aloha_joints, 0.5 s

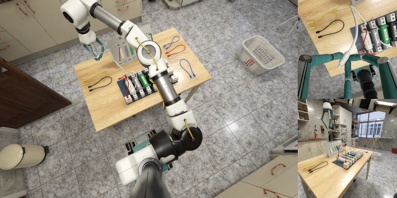R joints 113 4 -103 36 -68 101 -8, 668 15 437, 0 0 -100, -77 -64 0, 9, tips 0 -17 199, 6 5 197, -6 5 197. Torso joints 383. Base. Camera 48 -29 1122, 32 -16 -93, -44 -90 0
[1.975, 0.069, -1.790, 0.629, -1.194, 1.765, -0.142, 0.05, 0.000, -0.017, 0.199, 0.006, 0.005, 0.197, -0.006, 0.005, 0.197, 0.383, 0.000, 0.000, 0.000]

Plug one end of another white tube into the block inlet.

[1.976, 0.085, -1.790, 0.642, -1.195, 1.763, -0.146, 0.00, 0.000, 0.004, 0.192, 0.004, -0.010, 0.193, -0.007, -0.007, 0.195, 0.383, 0.040, -0.057, 0.002]
